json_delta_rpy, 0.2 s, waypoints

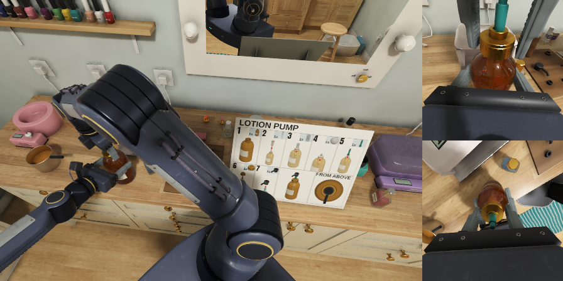R 545 -61 171, 0 -1 -100, -98 -19 0, 51. L 549 -67 103, 40 -86 -34, -91 -42 0, 78. Base. Head -42 53. Camera 29 -49 750, 45 -41 -80, -67 -74 0

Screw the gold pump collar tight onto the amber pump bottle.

{"right": {"position": {"x": 0.2, "y": 0.4, "z": 0.2}, "rotation": {"roll": 0.4, "pitch": 0.3, "yaw": 28.0}}, "left": {"position": {"x": 0.1, "y": 0.1, "z": 0.0}, "rotation": {"roll": 0.5, "pitch": 0.1, "yaw": 0.1}, "grip": 0.65}, "base": {"forward": -0.2, "left": 0.0, "turn_left": 0.0}, "head": {"pan": 0.6, "tilt": -0.1}}
